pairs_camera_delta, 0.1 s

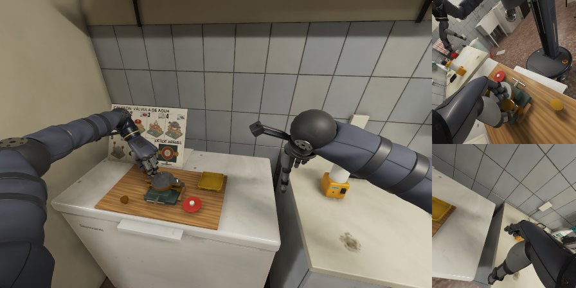R 202 89 496, 0 86 52, 40 -47 78, 96, tips 15 -12 123, 21 106 124, 4 106 125, -13 107 122, -28 104 102. L -269 106 666, 1 86 52, -84 -28 47, 29, tips 16 -25 125, 24 -69 125, 6 -69 125, -10 -41 66, -22 -39 59. Base. Camera 554, 0 -86 -52

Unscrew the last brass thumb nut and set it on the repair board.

R: position x=-1 y=+0 z=-1 | L: position x=-1 y=+1 z=-1 rotation rx=+0.0 ry=+1.4 rz=+1.5 grip=+1 thumb thumb_x=+0 thumb_y=+1 thumb_z=+0 index index_x=+0 index_y=+1 index_z=+0 middle middle_x=+0 middle_y=+0 middle_z=+0 ring ring_x=+0 ring_y=+0 ring_z=+0 little little_x=+0 little_y=+0 little_z=+0 | base forward=+0 left=+0 turn_left=+0.0
